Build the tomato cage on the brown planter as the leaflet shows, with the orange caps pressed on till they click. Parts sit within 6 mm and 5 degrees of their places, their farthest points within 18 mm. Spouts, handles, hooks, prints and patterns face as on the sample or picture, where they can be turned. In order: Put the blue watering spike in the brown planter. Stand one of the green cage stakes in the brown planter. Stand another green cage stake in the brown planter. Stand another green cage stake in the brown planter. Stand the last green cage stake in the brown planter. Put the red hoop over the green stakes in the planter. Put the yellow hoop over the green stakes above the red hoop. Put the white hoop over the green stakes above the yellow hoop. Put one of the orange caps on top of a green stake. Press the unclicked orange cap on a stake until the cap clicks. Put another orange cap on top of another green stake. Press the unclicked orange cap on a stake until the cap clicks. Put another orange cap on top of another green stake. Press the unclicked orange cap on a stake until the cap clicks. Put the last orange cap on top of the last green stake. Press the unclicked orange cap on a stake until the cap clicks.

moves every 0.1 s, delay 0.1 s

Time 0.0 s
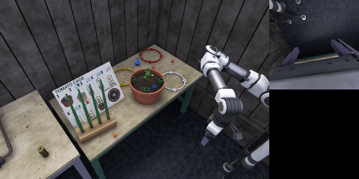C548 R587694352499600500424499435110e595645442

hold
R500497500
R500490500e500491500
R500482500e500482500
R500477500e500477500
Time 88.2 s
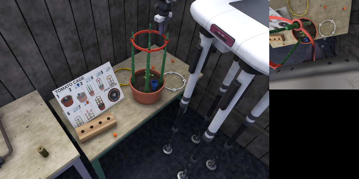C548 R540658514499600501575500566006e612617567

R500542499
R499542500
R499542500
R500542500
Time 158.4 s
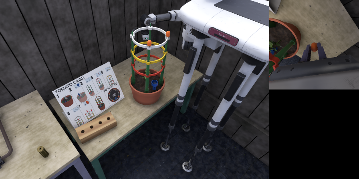C548 R516711556500600500491500600023e601663591

R477445482e470450495
R477445482500501500500
R478445482
R478446481
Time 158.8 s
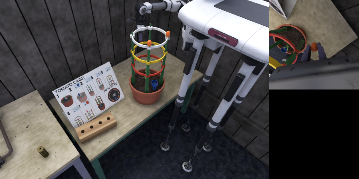C548 R506687549500600501492499600023e588645590

R480447479
R481448475
R483449470
R486451466e466478482
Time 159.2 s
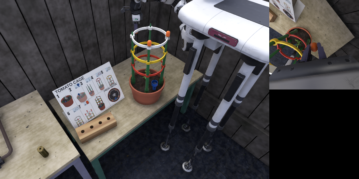C548 R498664539500600500493500600023e575631584

R489456461
R492460457
R495464452
R498468449501501500500e473477473
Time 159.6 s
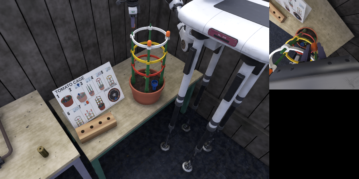C548 R493646522500600500493500600023e562620575

R500474452e468490477
R502481458e469498481
R503488469e479497485
R502493479
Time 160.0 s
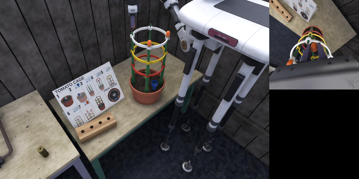C548 R494635502500600501494499600023e550614565

R501497489
hold
R500500500
hold
hold
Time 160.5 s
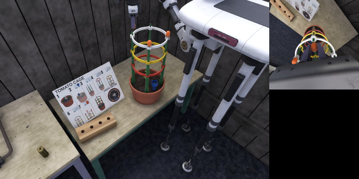C548 R494634498500600501494499600023e547612562

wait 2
R496507500
R493513499
R494514499
R499511499500500501500
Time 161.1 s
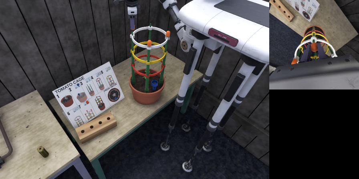C548 R493637498500600501494499600023e546613562

R502511500
R502512500
R500513500
R499513500
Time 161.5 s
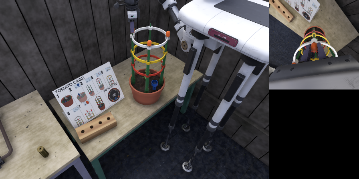C548 R493642498499600501494499600023e546615564

R500508501
R500505501
hold
hold
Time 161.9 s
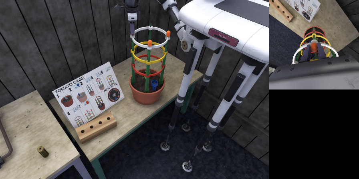C548 R493644498499600501494499600023e546616564

hold
R499503500500500500513
R499501500
hold
R500498500
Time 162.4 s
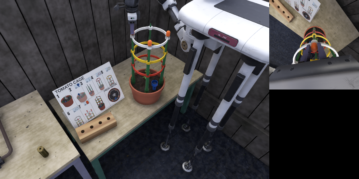C548 R492644498499600501494499600031e546616564

R501490500
R501482499
R501480498
R501482498499500499500
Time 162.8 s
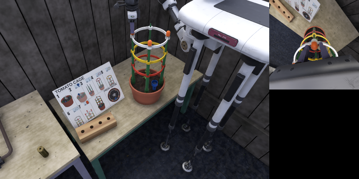C548 R493640498499600501494499600036e546614563

R501490499
R500497500500500500500
R500500500
R500500500500500500464
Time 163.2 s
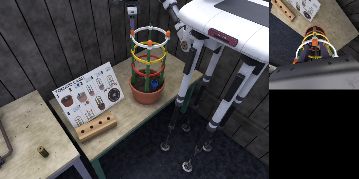C548 R493636497499600500494500600036e546612562

hold
hold
hold
hold
